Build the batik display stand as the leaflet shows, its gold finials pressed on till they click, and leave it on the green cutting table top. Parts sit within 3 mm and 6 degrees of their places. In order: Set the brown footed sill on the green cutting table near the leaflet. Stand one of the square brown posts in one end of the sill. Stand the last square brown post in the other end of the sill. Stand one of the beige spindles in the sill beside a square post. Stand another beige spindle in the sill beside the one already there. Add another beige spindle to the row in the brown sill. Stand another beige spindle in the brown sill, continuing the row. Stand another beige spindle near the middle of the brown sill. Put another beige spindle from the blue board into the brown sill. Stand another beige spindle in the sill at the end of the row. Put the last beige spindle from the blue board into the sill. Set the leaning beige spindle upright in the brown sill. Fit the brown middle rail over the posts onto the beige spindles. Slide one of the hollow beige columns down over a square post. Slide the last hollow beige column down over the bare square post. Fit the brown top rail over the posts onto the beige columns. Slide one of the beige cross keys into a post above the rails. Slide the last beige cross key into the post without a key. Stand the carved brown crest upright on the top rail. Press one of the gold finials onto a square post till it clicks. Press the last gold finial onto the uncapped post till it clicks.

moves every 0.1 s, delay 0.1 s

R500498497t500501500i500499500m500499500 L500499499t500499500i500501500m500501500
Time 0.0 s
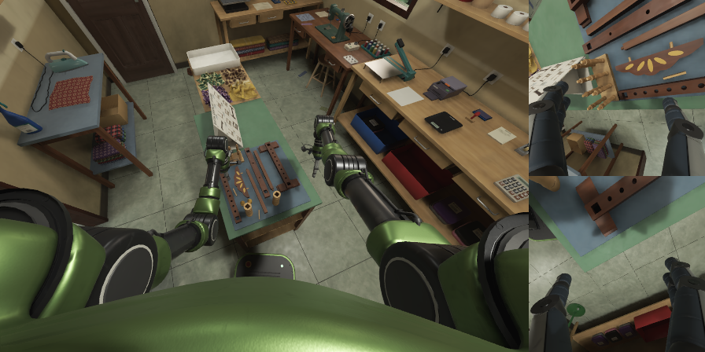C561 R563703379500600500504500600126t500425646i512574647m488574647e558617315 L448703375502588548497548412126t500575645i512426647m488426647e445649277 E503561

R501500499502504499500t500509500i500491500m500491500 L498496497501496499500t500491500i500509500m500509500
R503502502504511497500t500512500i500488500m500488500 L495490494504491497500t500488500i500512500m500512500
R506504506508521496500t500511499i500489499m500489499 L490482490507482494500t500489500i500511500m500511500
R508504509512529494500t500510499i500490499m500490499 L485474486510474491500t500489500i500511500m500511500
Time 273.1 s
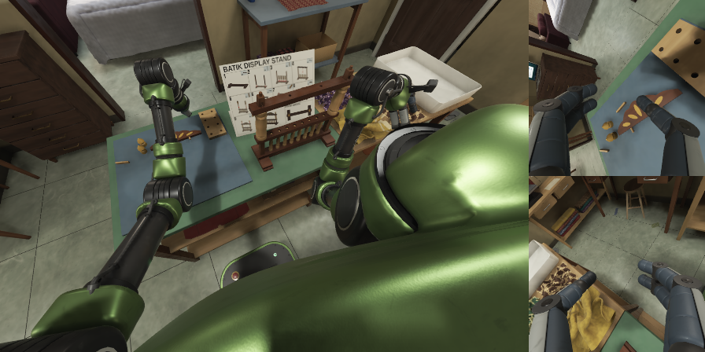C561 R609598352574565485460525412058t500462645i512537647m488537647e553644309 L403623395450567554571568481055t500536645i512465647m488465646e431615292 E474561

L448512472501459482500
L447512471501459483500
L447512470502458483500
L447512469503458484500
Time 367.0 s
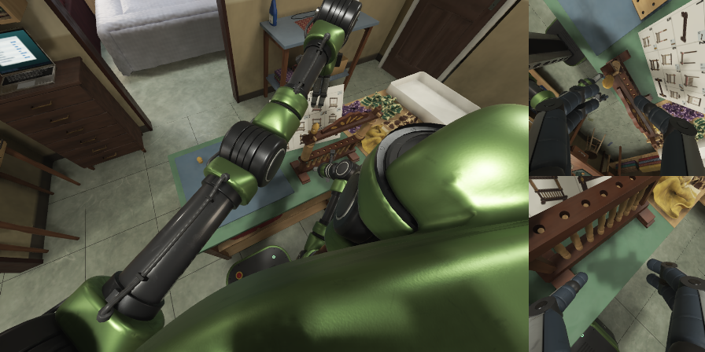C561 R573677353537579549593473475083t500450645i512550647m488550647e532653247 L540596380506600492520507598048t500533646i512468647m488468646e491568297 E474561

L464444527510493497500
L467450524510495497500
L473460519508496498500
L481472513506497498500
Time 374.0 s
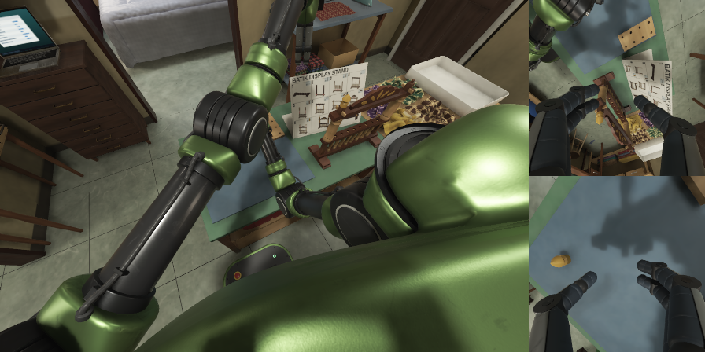C561 R460663387490598517598513482056t500463645i512536646m488536647e523645302 L525572393512599508510491599048t500533646i512468647m488468646e484557301 E474561

R420496523491512501500
R427502522490513497500
R439509518489513494500
R460517512491511492500
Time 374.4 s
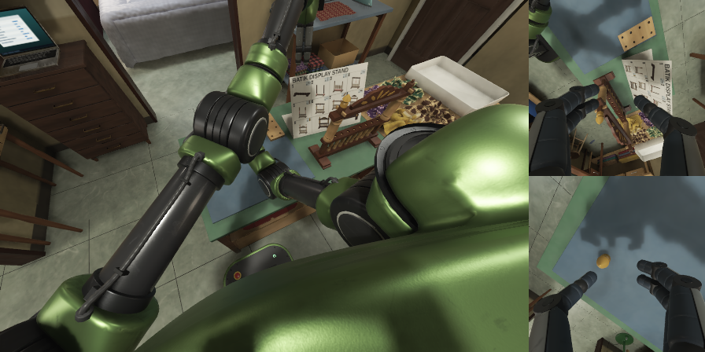C561 R435663394492599507594509468056t500463645i512536646m488536647e507633315 L525572393512599508510491599048t500533646i512468647m488468646e484557301 E474561

R479520505494507493500
R493516501
hold
R500502499500501500500
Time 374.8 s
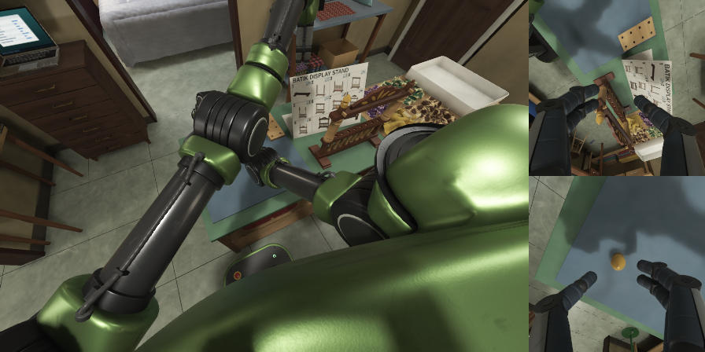C562 R428669396500600500592500461056t500463645i512536646m488536647e498622321 L525572393512599508510491599048t500533646i512468647m488468646e484557300 E474561

R500500499
hold
hold
R499505499t500505500i500495500m500495500
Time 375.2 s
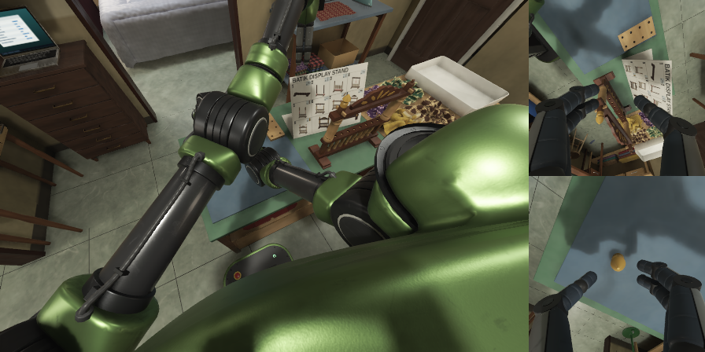C561 R428670396500600500592500460056t500463645i512536646m488536647e497621321 L525572393512599508510491599048t500533646i512468647m488468646e484557301 E474561

R499511498501500500500
R499519498t500505500i500495500m500495500
R500523498t500505500i500495500m500495500
R500524498t500505500i500495500m500495500
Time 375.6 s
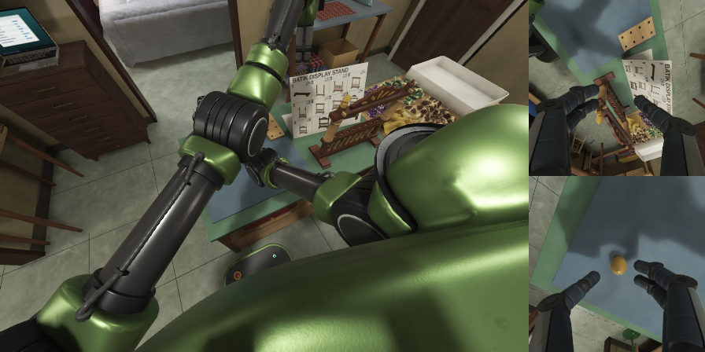C561 R427674396500600500592500460046t500468645i512531647m488531647e497622321 L525572393512599508510491599048t500533646i512468647m488468646e484557301 E474561

R500522498t500505500i500495500m500495500
R500517498t500505500i500495500m500495500
R500511498t500505500i500495500m500495500
R500506498t500505500i500495500m500495500
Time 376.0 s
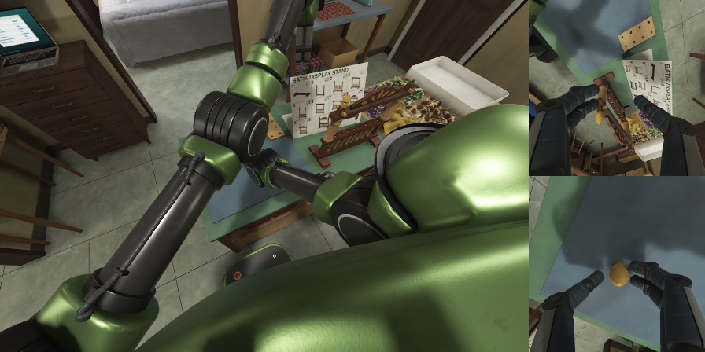C562 R427681396500600500592500460034t500474645i512525647m488525647e497622321 L525572393512599508510491599048t500533646i512468647m488468646e484557301 E474561

Rt500505500i500495500m500495500
Rt500505500i500495500m500495500
Rt500505500i500495500m500495500
Rt500505500i500495500m500495500
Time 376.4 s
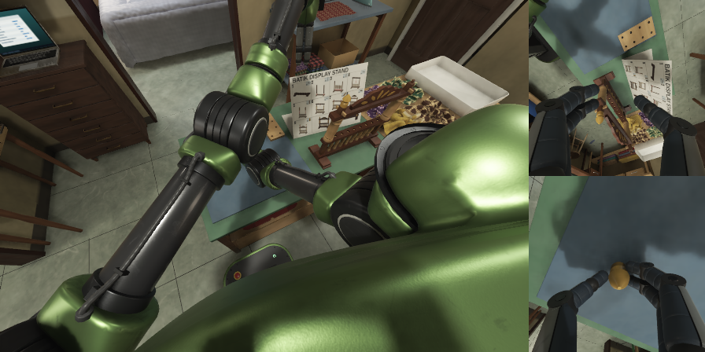C561 R427682396500600500592500460022t500480645i512519647m488519647e497622321 L525572393512599508510491599048t500533646i512468647m488468646e484557301 E474561

Rt500505500i500495500m500495500
Rt500499500i500499500m500498500
R500499499t500505498i500496498m500496498
Rt500507497i500495498m500495498
hold
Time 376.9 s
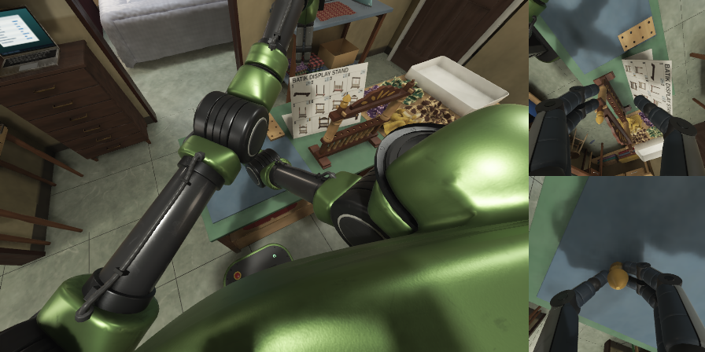C561 R427682396500600500592500460015t500483645i512516646m488515646e497622321 L525572393512599508510491599048t500533646i512468647m488468646e484557301 E474561

hold
Rt500505499
R500494499m500496499 L499497498502500499500
R500485499499500501500 L499492498505500498500
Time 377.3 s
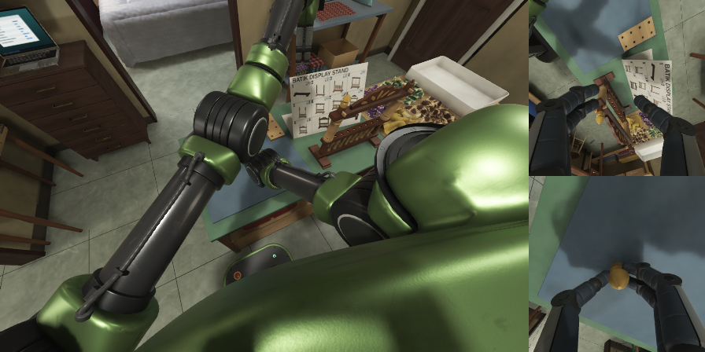C561 R427682396500600500592500460014t500484645i512515646m488515646e497622321 L525572393512599508510491599048t500533646i512468647m488468646e484557301 E474561

R507473502495502505500 L499485497510500495500
R520461507490505510500t500506498i500495499m500495499 L498475495515500493500
R536453513486508513500 L498472494518500491500
R550450518484510513500t500508497i500494498m500494498 L498472493518500491500
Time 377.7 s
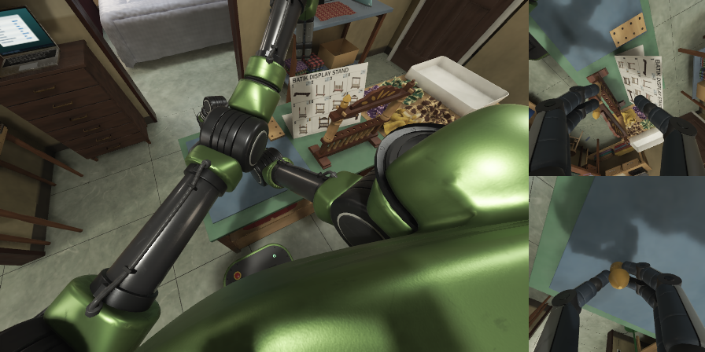C561 R431673397494600494590503457013t500485645i512515646m488515647e500622322 L525566393517597520509479597048t500533646i512468647m488468646e484564301 E474561

R559451520483510511500t500509497i500493498m500493498 L498479494514500493500
R564452522484509509500
R566453522485509507500t500510496i500491497m500493497
R568454521485508505500
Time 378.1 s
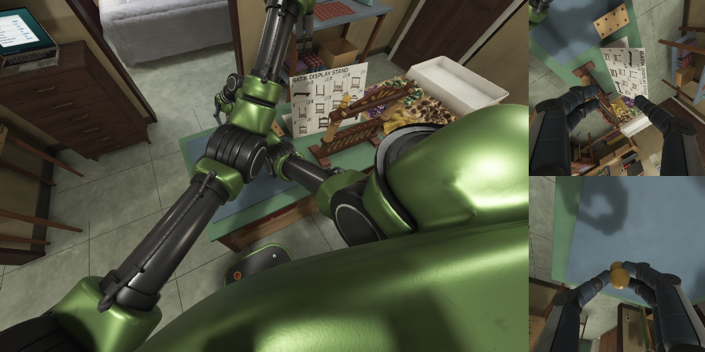C561 R449658404480595478584505447011t500486645i512515647m488514646e510622329 L525560392524591534507464593048t500533646i512468647m488468646e484575300 E474561

R568455520485508504500t500511496i500490496m500492497 L499499498
R568456518485507502500
R568456517485506501500t500512495i500488496m500490497
R569456516485506500500
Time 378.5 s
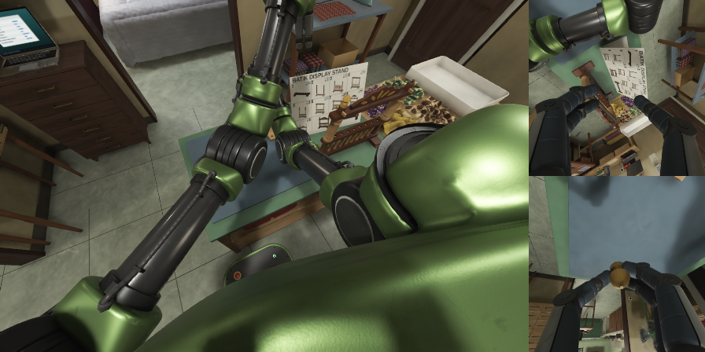C562 R471643411473589464579499439011t500486645i512515646m488514646e520616338 L525560392524591534507464593048t500533646i512468647m488468646e483575300 E474561

R570456515485506500500t500514494i500487495m500489496
R571457514486506499500
R571459513486507498500t500515493i500486494m500488495
R572461512486507496500
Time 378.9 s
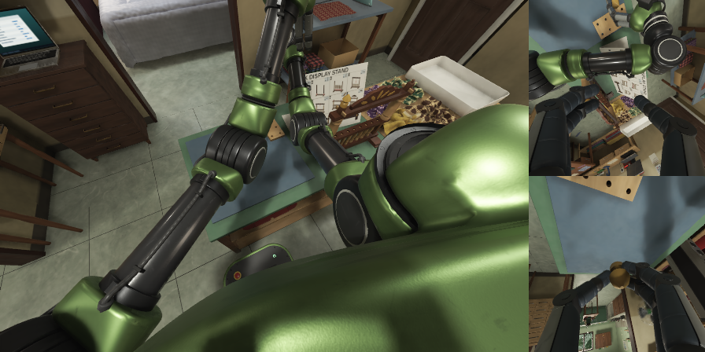C562 R494629416470582452575489434010t500487645i512515647m488513647e531605347 L525560392524591534507464593048t500533646i512468647m488468646e483575300 E474561

R573463511487508495500t500516492i500484493m500487494
R575465509488509494500
R576468507491510493500t500517492i500483492m500485493
R577470505494511492500
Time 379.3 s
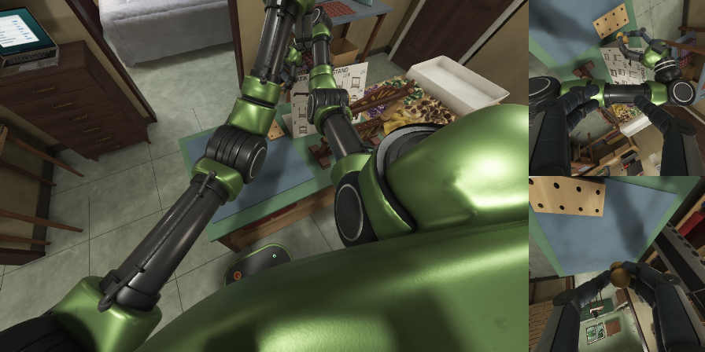C562 R518618421469576443567475430010t500487644i512515647m488513646e543590354 L524560392524591534507464593048t500533646i512468647m488468646e483575299 E474561

R578472502497511491500t500518492i500481492m500484493
R579475499500511490500t500519491i500481491m500483492
R579477496502510489500
R579479495505510489500t500520490i500479490m500482491
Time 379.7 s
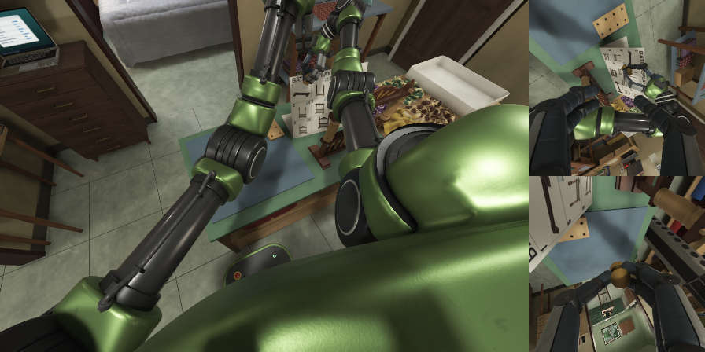C562 R543609423469577444555466424009t500488644i512515647m488513646e555578356 L524560392524591534507464593048t500533646i512468647m488468646e483575300 E474561

R579481493506510488500
R580482492507510488500t500521489i500478489m500480490
R580482491508509487500
R580482491508509486500t500522489i500477489m500479490
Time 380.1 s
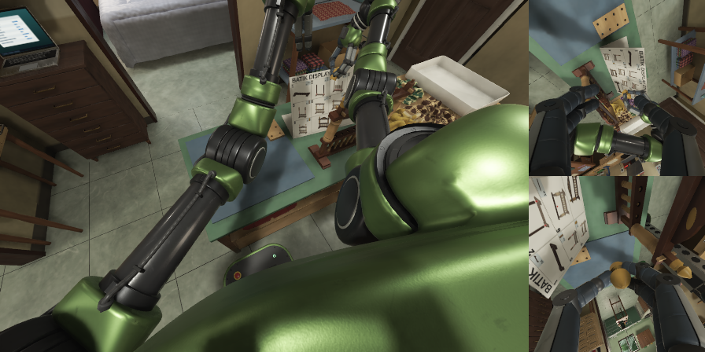C562 R570604422474584453541466416009t500488644i512515647m488513646e566577354 L524560392524591534507464593048t500533646i512468647m488468646e483575300 E474561

R579482490509508485500t500523488i500476488
R579483489509508485500m500478489
R579483489510508485500t500524487i500475487
R579483488510508485500t500525487i500474487m500477488
